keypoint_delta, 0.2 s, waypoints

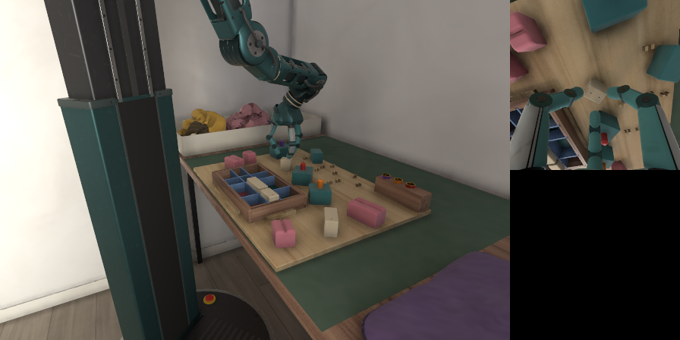R 97 298 894, -1 100 0, 94 1 -34, 43, tips 0 -30 152, 26 15 152, -25 15 152. Base. Camera 374, -1 37 93, 100 2 0

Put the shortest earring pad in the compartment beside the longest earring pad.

R500501500500500500500500499t500500500i500500500m500500500 B500500500
